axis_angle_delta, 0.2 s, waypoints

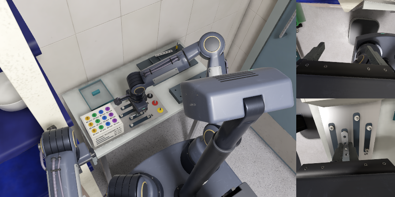R 392 -22 908, 0 0 -100, 100 0 0, 15. L 191 312 1123, 0 0 -100, 0 -100 0, 110. Base. Camera -126 276 1944, 45 -31 -84, -52 -85 4

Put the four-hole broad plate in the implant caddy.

right position: -0.1 0.1 -0.1; rotation: 0.87 0.41 0.25 0.1; gripper: 0.0
left position: 0.0 0.0 0.0; rotation: 0.53 -0.85 0.02 0.1
base: 0.0 0.0 0.0
